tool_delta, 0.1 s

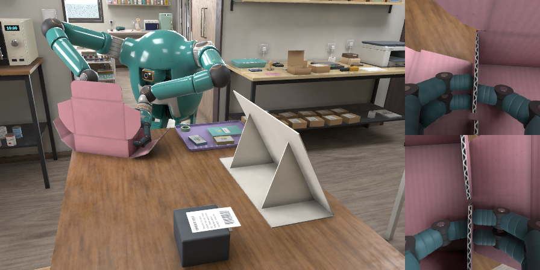R -464 515 1237, -4 97 -26, -97 2 23, 0, tips 0 -9 128, 12 6 130, -12 6 129. L -255 514 1130, -17 71 -68, -97 -1 23, 0, tips 0 9 128, 12 -6 131, -12 -6 129. Base. Camera 545, 1 38 93, 100 -2 0

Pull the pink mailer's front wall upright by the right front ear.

R496502506500499500500t500512493i500490493m500490495 L499500503500513500500t500489494i500509495m500512492 B500500500
